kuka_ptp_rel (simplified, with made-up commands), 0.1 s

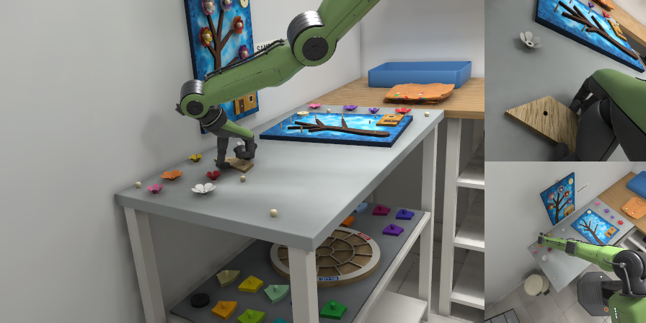R joints 34 27 35 -102 141, 407 -482 -4, 0 0 -100, -96 -29 0, 28, tips 16 17 107, 16 76 107, 7 44 72, -10 40 64. Torso joints 790. Base. Camera 706 580 379, -27 -91 -32, -95 31 -10

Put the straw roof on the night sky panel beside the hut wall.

GRIP(12.5)
SET_thumb({thumb_x -0.2, thumb_y 1.4, thumb_z -0.5})
SET_index({index_x 0.1, index_y -0.9, index_z -0.1})
SET_middle({middle_x 0.0, middle_y 0.1, middle_z -1.8})
SET_ring({ring_x 0.0, ring_y 0.1, ring_z -1.8})
